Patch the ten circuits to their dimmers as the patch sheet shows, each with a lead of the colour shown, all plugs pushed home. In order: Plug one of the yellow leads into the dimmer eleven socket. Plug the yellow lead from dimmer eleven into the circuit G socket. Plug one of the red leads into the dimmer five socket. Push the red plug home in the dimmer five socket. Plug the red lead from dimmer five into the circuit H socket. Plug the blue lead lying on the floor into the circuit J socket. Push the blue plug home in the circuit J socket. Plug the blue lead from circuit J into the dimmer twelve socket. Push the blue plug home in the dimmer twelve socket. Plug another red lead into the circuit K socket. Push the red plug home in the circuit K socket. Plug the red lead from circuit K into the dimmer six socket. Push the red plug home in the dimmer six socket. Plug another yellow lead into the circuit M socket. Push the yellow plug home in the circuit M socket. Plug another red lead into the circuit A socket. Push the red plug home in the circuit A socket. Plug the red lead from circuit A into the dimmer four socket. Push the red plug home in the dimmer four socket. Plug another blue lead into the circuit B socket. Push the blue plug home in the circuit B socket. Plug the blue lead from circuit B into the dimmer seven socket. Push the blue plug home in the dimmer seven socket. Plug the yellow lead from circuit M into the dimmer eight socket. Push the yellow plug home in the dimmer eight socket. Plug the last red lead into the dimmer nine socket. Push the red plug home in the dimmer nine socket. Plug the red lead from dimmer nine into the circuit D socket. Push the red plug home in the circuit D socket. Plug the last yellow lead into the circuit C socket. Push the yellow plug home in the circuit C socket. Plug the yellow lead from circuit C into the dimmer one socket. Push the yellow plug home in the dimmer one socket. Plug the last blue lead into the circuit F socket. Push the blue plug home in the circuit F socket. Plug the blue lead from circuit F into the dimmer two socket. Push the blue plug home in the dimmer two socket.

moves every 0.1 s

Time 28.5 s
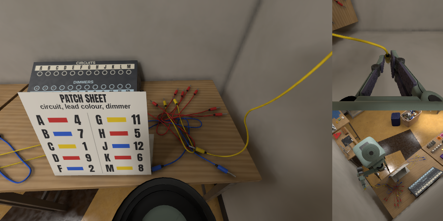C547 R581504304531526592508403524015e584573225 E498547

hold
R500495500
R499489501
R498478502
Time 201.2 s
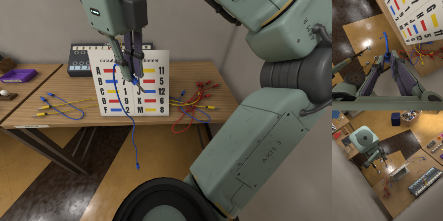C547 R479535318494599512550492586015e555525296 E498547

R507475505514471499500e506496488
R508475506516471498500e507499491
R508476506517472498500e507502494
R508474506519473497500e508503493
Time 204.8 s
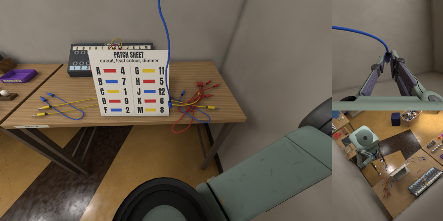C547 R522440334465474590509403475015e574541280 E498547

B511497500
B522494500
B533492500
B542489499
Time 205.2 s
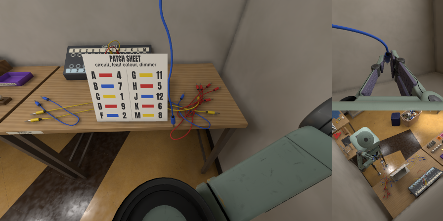C547 R522440334465474590508403475015e574541278 E498547

B551487499
B558485499
B561484500
B562484500
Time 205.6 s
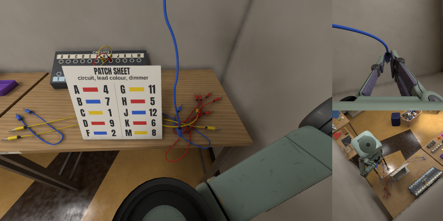C547 R522440334465474590509403476015e574541277 E498547

B562484499
B558485499
B553486499
B546488500
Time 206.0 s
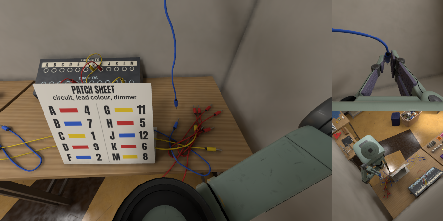C547 R522441334465474590509403476015e574541277 E498547

B537490500
B526493500
B514496500
hold
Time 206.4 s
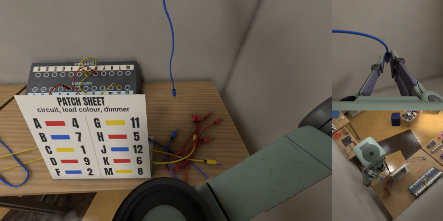C547 R522440334465474590509403475015e574541280 E498547

hold
hold
hold
hold
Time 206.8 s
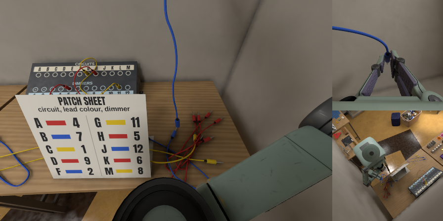C547 R522440334465474590508403476015e574541280 E498547

hold
hold
hold
hold
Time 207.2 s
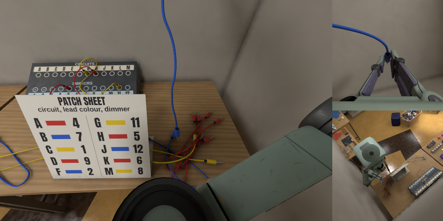C547 R522440334465474590509403475015e574541280 E498547

hold
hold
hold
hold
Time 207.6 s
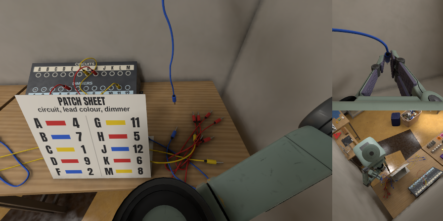C547 R522440334465474590509403475015e574541280 E498547

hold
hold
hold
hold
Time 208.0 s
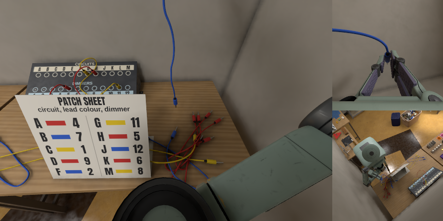C547 R522440334465474590509403475015e574541280 E498547

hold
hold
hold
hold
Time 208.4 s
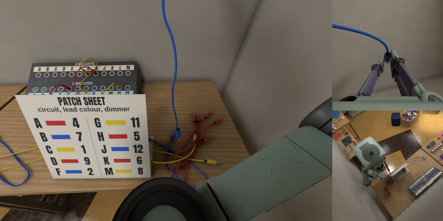C547 R522440334465474590509403475015e574541280 E498547

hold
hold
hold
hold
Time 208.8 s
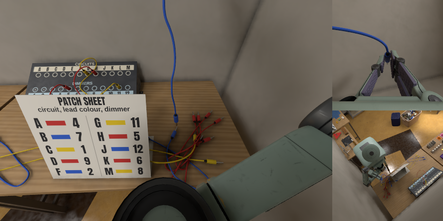C547 R522440334465474590509403475015e574541280 E498547

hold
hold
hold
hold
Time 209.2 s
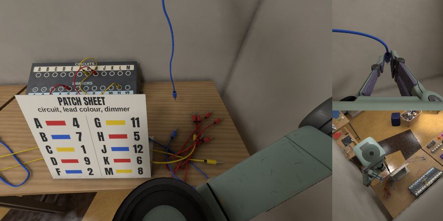C547 R522440334465474590509403475015e574541280 E498547

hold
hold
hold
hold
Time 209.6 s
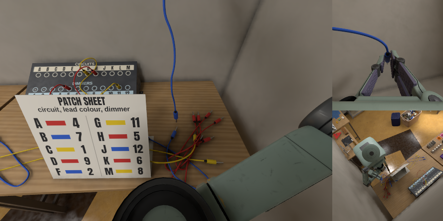C547 R522440334465474590509403475015e574541280 E498547

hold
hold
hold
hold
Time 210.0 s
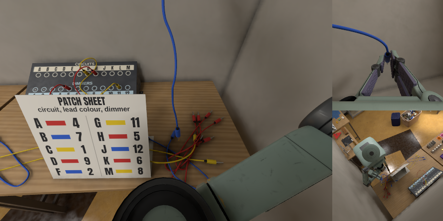C547 R522440334465474590509403475015e574541280 E498547

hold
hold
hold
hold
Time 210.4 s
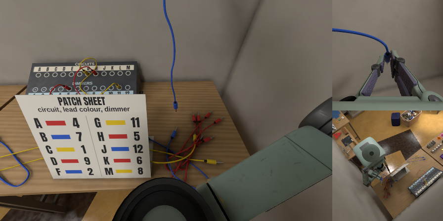C547 R522440334465474590509403475015e574541280 E498547

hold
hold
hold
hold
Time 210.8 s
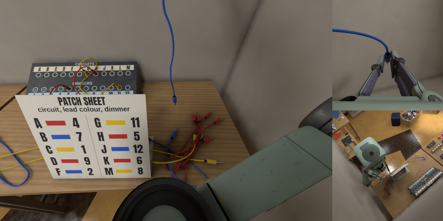C547 R522440334465474590509403475015e574541280 E498547

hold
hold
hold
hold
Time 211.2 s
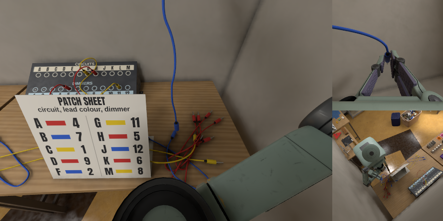C547 R522440334465474590509403475015e574541280 E498547

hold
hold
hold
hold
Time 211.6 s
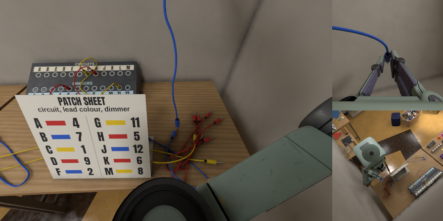C547 R522440334465474590509403475015e574541280 E498547

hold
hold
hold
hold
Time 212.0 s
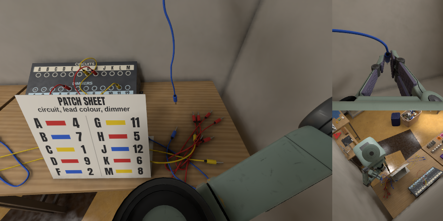C547 R522440334465474590509403475015e574541280 E498547

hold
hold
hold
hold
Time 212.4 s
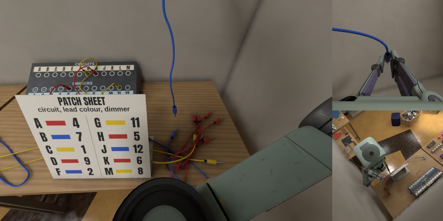C547 R522440334465474590509403475015e574541280 E498547

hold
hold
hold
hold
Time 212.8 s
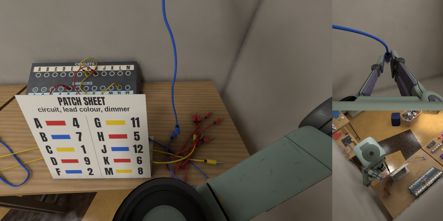C547 R522440334465474590509403475015e574541280 E498547

R500501505
R500503512499500501500
R500507522498501502500
R500512531498501502500
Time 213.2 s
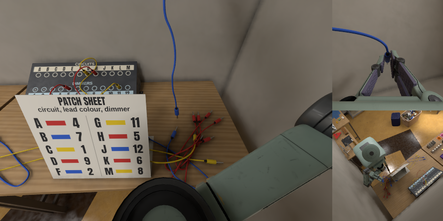C547 R522442339466475591510403477015e574542282 E498547

R497519539501502503500
R494526545504503504500e500531523
R489532545510503504500e499544528
R485536540515503503500e497555529
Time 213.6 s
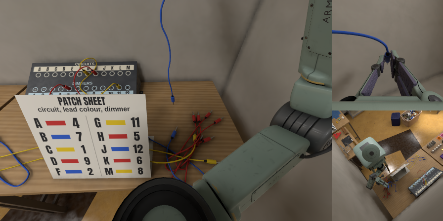C547 R519455360472464589514407467015e574555291 E498547

R479539533518502500500e492562530
R473541527518499497500
R469542520513495493500
R466543517508491489500
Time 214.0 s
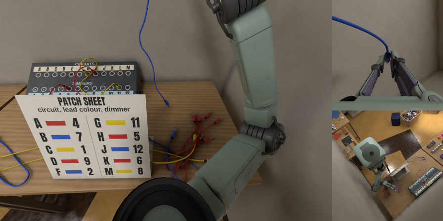C547 R507473371465447577509416447015e570581302 E498547

R463541513502488487500
R463539510496486486500
R463537508491486485500
R464534506487486486500
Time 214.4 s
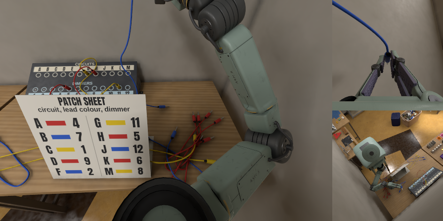C547 R490490376440462571502411454015e573583297 E498547

R463532505483487487500
R462531504480488488500
R463529503479490490500
R463528502478491493500
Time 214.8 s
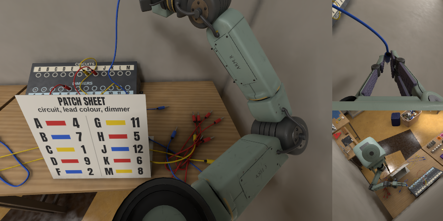C547 R474504378425493566494402482015e573571297 E498547

R463527501476493496500
R464525501475495498500
R465523501475497501500
R467522501475500504500
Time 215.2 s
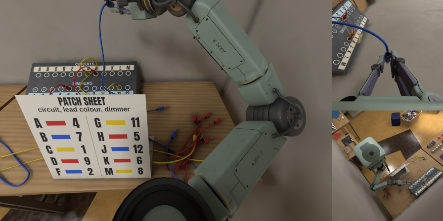C547 R458515378420516558494402519015e568561303 E498547

R468521501475502506500
R469520502475503508500
R469521502476503509500
R469522502477504510500
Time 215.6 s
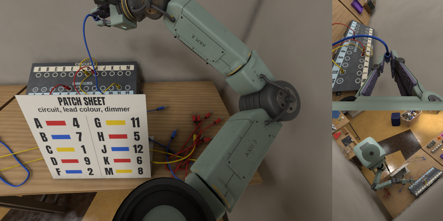C547 R444524379420527553507416554015e562554308 E498547

R468523503478505511500
R466527504477505511500
R464533507479504509500
R465538509482503506500
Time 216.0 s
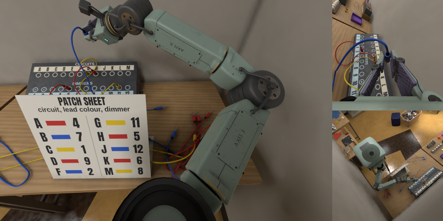C547 R429537382419532549522439576015e555551314 E498547

R471541511487503501500
R477543513490502497500
R486537512494501496500
R493530510496501497500
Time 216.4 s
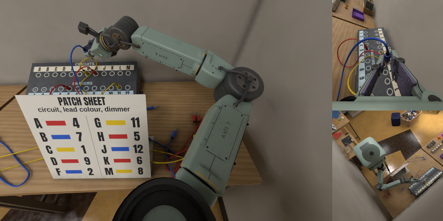C547 R420555388421541546523450583015e547553320 E498547

R498521507497501498500
R499513505498500498500
R500507503
R500504501
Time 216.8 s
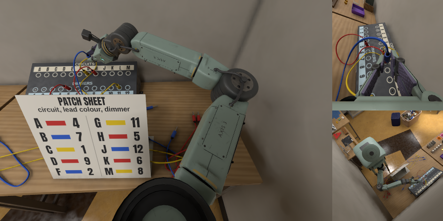C547 R420560390422544545522451585015e545555322 E498547

hold
hold
hold
R500503502
R500508504500500501500
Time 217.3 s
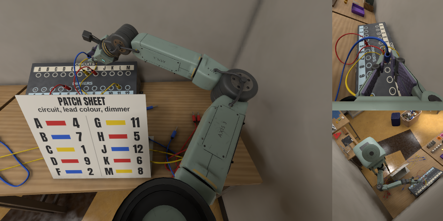C547 R420561390422544545522451585015e545555322 E498547

R500513507
R500516510500499502500
R499519511
R499522512
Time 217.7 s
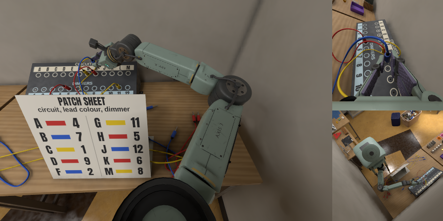C547 R419569394421542544522452585015e545561324 E498547

R499521512500500501500
R500520512
R500516510
R500512507
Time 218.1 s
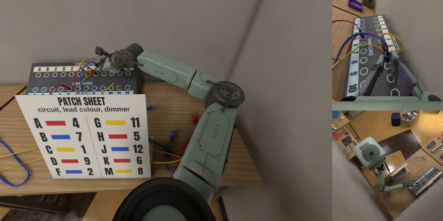C547 R419576399420541544522452585015e544567325 E498547

R500510505
R500509505
R501510506
R501512506
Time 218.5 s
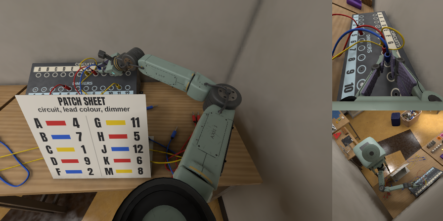C547 R419581402420541544522452585015e543570326 E498547

R502513507
R502513507
R503517509
R503521511
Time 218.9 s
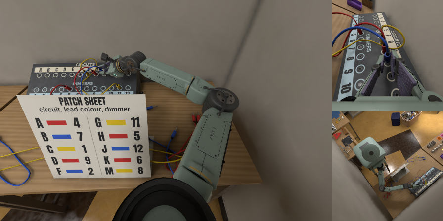C547 R419583403419538544522451584015e543574327 E498547

R502524513
R502519509
R503518509
R503518509
